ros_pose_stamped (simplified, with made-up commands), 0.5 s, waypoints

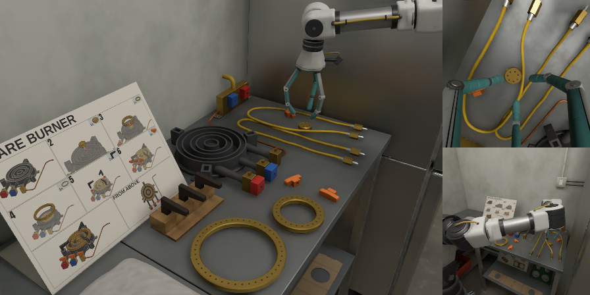R 623 -493 893, 0 0 -100, -4 100 0, 57, tips 0 -34 200, 31 17 200, -31 17 200. Base. Camera 175 614 1489, 48 -69 -53, -82 -57 0
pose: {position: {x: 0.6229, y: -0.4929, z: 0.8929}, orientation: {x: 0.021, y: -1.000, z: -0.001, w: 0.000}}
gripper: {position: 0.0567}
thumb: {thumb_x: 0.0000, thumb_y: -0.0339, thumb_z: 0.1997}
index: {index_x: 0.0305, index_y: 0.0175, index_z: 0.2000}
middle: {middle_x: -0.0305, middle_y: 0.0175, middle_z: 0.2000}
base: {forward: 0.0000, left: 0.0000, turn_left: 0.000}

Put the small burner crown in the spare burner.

pose: {position: {x: 0.6198, y: -0.5044, z: 0.8577}, orientation: {x: 0.022, y: -1.000, z: 0.000, w: 0.000}}
gripper: {position: 0.0543}
thumb: {thumb_x: 0.0000, thumb_y: -0.0336, thumb_z: 0.1993}
index: {index_x: 0.0290, index_y: 0.0170, index_z: 0.1994}
middle: {middle_x: -0.0290, middle_y: 0.0170, middle_z: 0.1994}
